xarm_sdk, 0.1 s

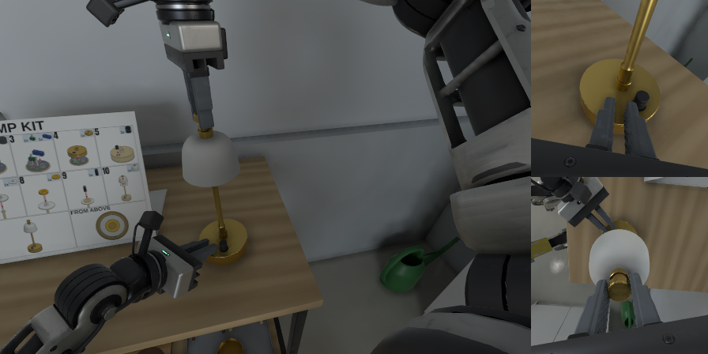R 442 -154 1117, 0 0 -100, 100 -7 0, 24. L 423 -110 847, 34 -79 -51, -92 -39 -1, 12. Base. Head -34 36. Camera 111 -48 1245, 67 -45 -59, -56 -83 0
right.set_servo_cartesian([441.6, -154.2, 1116.9, 179.9, -0.1, 86.2])
right.set_gripper_position(189)
left.set_servo_cartesian([422.8, -109.9, 847.4, -179.3, -59.6, -67.9])
left.set_gripper_position(96)
base.move(0.0, 0.0, 0.0)
head.move(-34.0, 36.3)

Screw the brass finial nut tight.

right.set_servo_cartesian([442.4, -154.8, 1116.2, 179.9, -0.1, 58.7])
right.set_gripper_position(143)
left.set_servo_cartesian([422.8, -108.8, 837.7, -179.8, -58.0, -67.4])
